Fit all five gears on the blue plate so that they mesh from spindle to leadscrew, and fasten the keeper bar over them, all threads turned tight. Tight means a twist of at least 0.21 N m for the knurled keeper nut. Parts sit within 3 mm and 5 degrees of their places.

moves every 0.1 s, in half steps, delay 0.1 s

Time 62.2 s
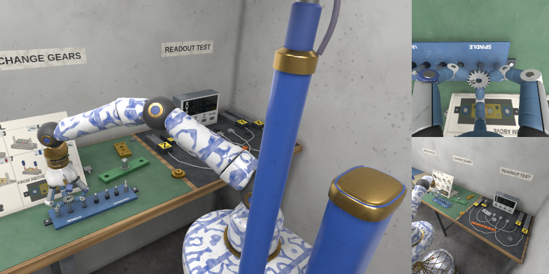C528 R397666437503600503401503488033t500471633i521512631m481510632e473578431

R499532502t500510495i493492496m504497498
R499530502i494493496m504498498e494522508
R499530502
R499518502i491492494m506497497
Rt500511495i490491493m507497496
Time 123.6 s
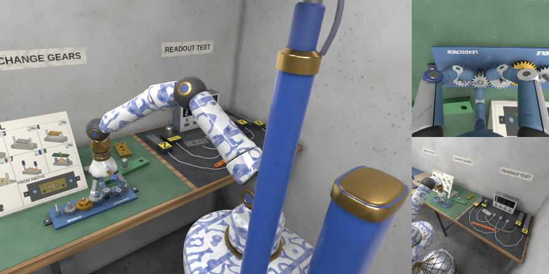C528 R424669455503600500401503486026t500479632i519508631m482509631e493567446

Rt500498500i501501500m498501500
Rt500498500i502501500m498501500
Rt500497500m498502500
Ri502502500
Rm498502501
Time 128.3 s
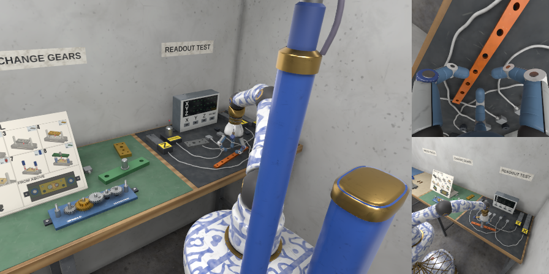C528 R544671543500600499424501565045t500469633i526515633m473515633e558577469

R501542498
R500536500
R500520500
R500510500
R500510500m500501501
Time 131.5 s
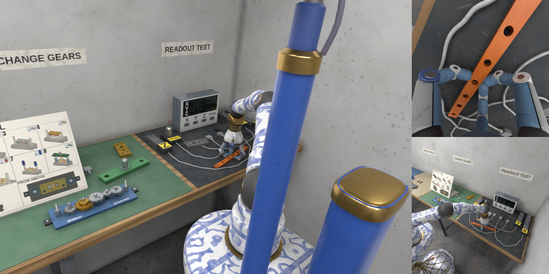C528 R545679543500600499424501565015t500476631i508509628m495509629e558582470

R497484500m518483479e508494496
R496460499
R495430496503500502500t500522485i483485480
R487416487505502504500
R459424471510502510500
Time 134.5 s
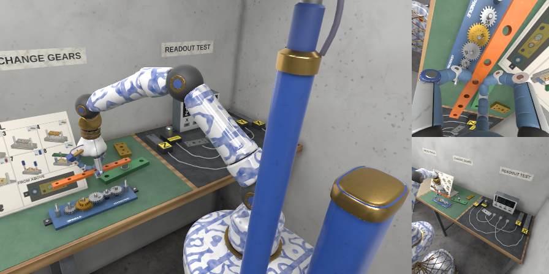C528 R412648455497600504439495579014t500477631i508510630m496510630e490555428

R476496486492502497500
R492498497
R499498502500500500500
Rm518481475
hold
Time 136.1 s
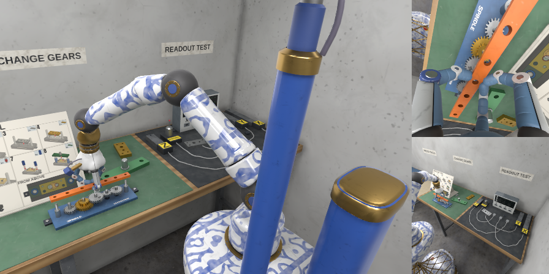C528 R414659450496600502443496582014t500477632i508509630m496509630e486558428

R501526498
R500516500
hold
hold
hold
R502506501
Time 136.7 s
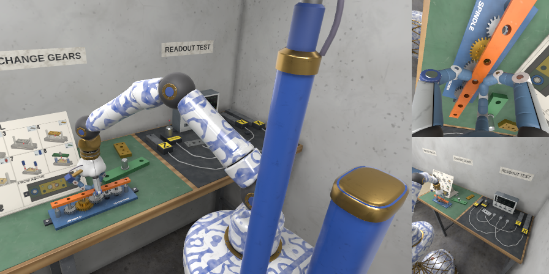C528 R414664450496600503443496582014t500476632i508509629m496509630e485560429

R502516501
R500520500
R500520500
R502512501
hold
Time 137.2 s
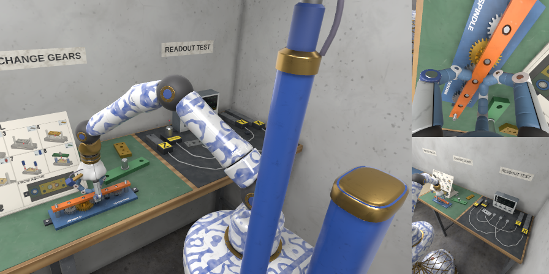C528 R414668450496600503443496582014t500476632i508509629m496509630e484562429

hold
Rt500517491i486489486m516487480
Rt500506497i495496496m506494494
Rt500499500i500500501m499500500
Rt500499500i501500500m499500500
Rt500498500i502501500m498501500
Rt500498500i502501500m498501500
Rt500495500i507503501m493503500
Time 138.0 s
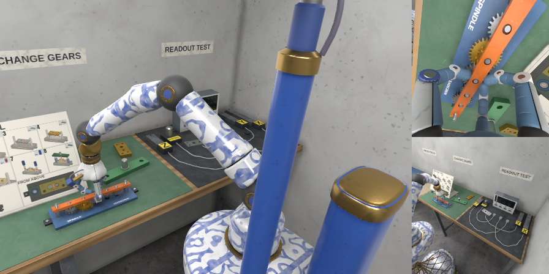C528 R414668450496600503443496582019t500474632i510510630m495511631e483562429

Rt500491501i513505502m481507501
Rt500494501i513504502m481505502
Rt500498501m487502501
Rt500501501i505501501m494500501
Rt500502501
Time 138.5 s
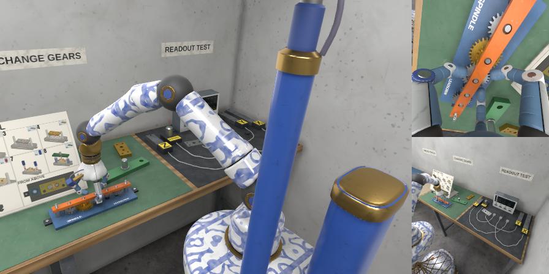C528 R414668450496600503443496582043t500467633i523515632m476515632e484562429

Rt500502500
R500496500t500501499i501500500
R500480500t500501499
R500458500
R506436502502498501500t500502500
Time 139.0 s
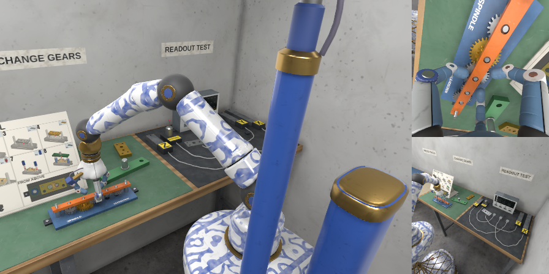C528 R414666450496600503443496582043t500469633i525515632m475515632e484561429

R513428510503494502500
R538440532508480506500
R566462555514466511500
R585480570520458513500e586444514
R590490573524456514500
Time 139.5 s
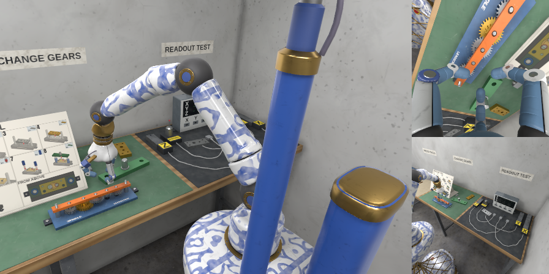C528 R424652458489599509430486570042t500471633i525515632m475515632e495550428

R582496570524458511500
R574498561521462509500
R555500546516472505500
R537500531512482504500
R516498515
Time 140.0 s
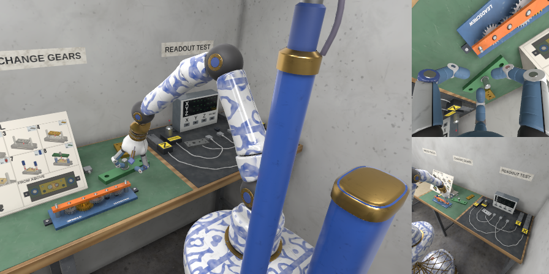C528 R442651474475595520414468540042t500471633i525515632m475515632e514541430

hold
hold
hold
B501498500
B504491500
R502500501 B509482500
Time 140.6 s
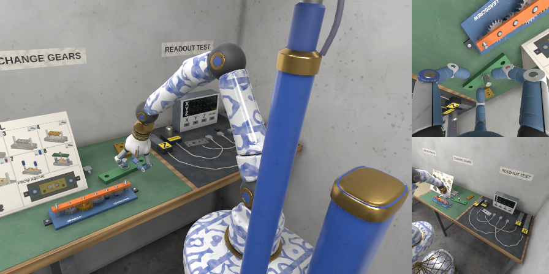C528 R443650475474594521413467538042t500471633i525515632m475515632e515540431

B514472499
B519463499
B522455499
B525449500
B528444499
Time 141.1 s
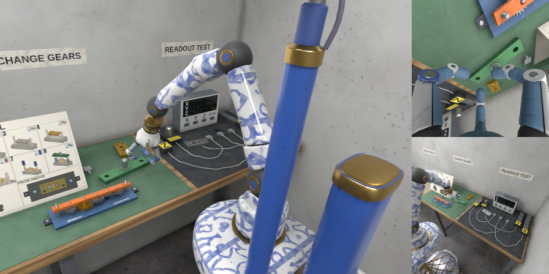C528 R451651491474594521413467538042t500471633i525515632m475515632e523540446

B530440499
B531438499
B531437499
B531438499
B529441499
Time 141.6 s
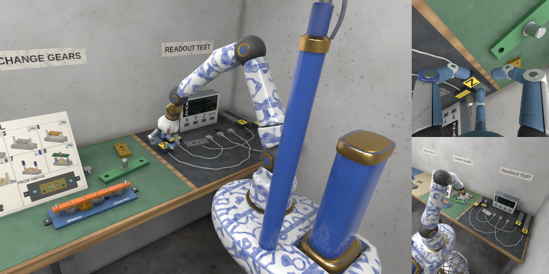C528 R467651523474594521414467538042t500471633i525515632m475515632e539540478

B527445499
B524451499
B521458500
B517466500
B513475500
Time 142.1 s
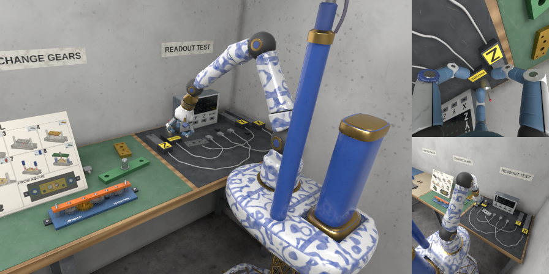C528 R481651551474594521414467539042t500471633i525515632m475515632e553540505

B508484499
hold
hold
hold
hold
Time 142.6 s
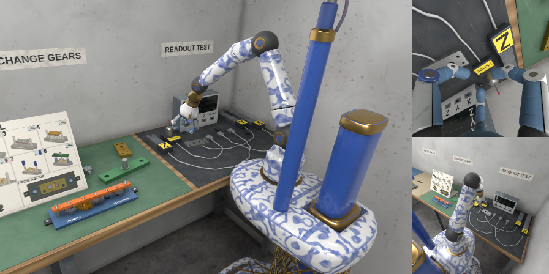C528 R484651558474594521414467539042t500471633i525515632m475515632e556540513

hold
hold
hold
R504500495501494498500
R511502493504486495500
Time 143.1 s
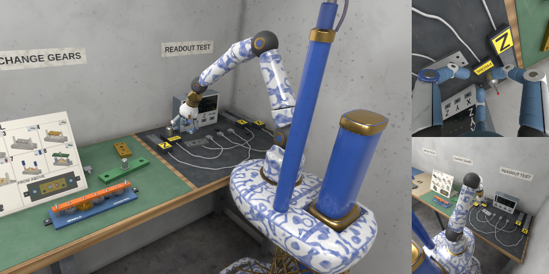C528 R484651558474594521414467538042t500471633i525515632m475515632e556540513

R529502505503480492500
R550500524503474490500
R579500545504462485500
R601502556504450482500
R611502562503444480500
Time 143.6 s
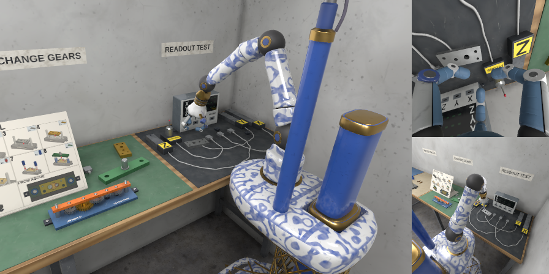C528 R497651563478596518404475514042t500471633i525515632m475515632e563539515

R615502565503444480500
R613502563502444481500
R613502563502442481500
R615502565501442483500
R615502565501442483500
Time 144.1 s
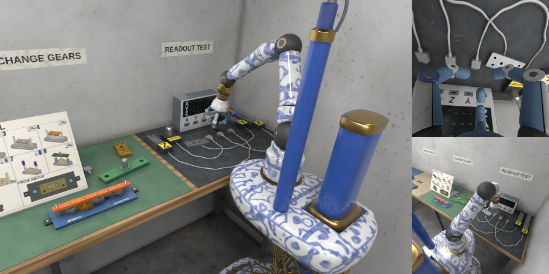C528 R527651580486598511407491463042t500471633i525515632m475515632e581542524

R613502563498442483500e568534533
R613504563497440485500
R615506565496440486500
R611508562497442488500
R605522560497444488500
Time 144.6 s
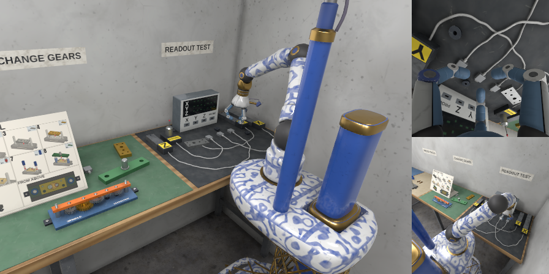C528 R558653596495600502438498421042t500471633i525515632m475515632e599552533

R593536553496452489500
R557550534498470493500
R520554513500488497500
R500536500
hold
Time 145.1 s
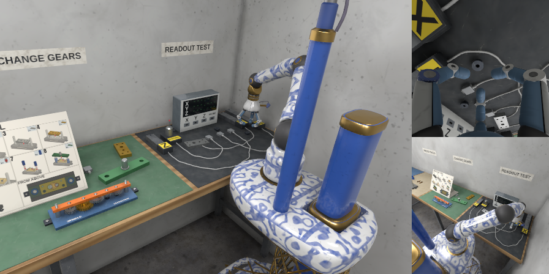C528 R574663605500600498463498407042t500471633i525515632m475515632e607563540

hold
R498498499
hold
hold
hold
R499520504500506500500t500501500i499499500m501499500
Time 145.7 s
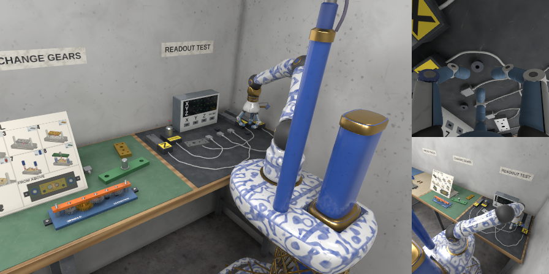C528 R573664605500600499463499407042t500471633i525515632m475515632e607564541

R500540510500510500500
R500550510500510500500
R501548506500508500500
R500540503
R500534500
